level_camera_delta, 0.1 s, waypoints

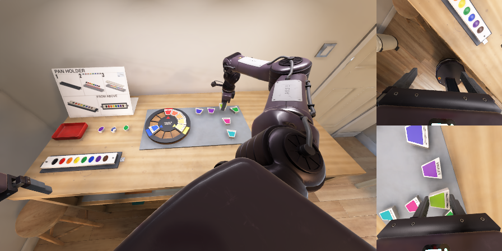R 229 551 625, 0 100 0, 21 0 98, 49. L -448 394 46, 0 100 0, 72 0 69, 110. Base. Head -44 50. Camera 621, 0 77 64, 100 0 0

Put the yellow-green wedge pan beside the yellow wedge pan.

R430494456500561500487 L500500500500500500500 B500500501 E500500
